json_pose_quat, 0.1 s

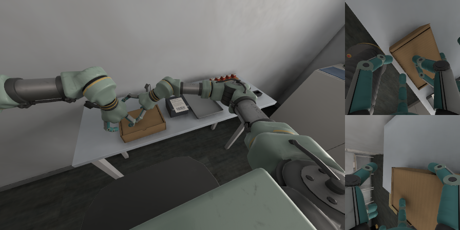R 583 16 98, 30 72 -62, -41 -49 -77, 121, tips 0 -68 147, 59 34 146, -60 34 146. L 470 70 140, 23 1 -97, 97 1 23, 50, tips 0 33 147, 29 -16 147, -29 -16 147. Base. Head -20 48. Camera 99 -28 545, 62 -23 -75, -35 -94 0
{"right": {"position": [0.583, 0.016, 0.098], "rotation": [0.432, -0.863, 0.257, -0.044], "gripper": 0.121, "thumb": [0.000, -0.068, 0.147], "index": [0.059, 0.034, 0.146], "middle": [-0.060, 0.034, 0.146]}, "left": {"position": [0.470, 0.070, 0.140], "rotation": [0.080, 0.700, 0.705, 0.083], "gripper": 0.050, "thumb": [0.000, 0.033, 0.147], "index": [0.029, -0.016, 0.147], "middle": [-0.029, -0.016, 0.147]}, "base": [0.000, 0.000, 0.000], "head": [-0.356, 0.837]}

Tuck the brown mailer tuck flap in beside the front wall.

{"right": {"position": [0.584, 0.016, 0.095], "rotation": [0.428, -0.864, 0.261, -0.045], "gripper": 0.120, "index": [0.057, 0.035, 0.147], "middle": [-0.055, 0.039, 0.146]}, "left": {"position": [0.524, 0.100, 0.153], "rotation": [0.047, 0.703, 0.708, 0.049], "gripper": 0.051, "middle": [-0.029, -0.015, 0.147]}}
